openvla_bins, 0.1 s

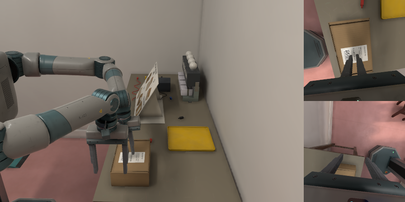R -142 236 915, 0 90 43, -100 -1 2, 90. L -97 224 1178, 12 90 43, 99 -10 -7, 14. Base. Camera 817, 0 -90 -43

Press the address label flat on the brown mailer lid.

128 128 128 128 128 128 180 129 132 130 128 126 131 28 128 128 128
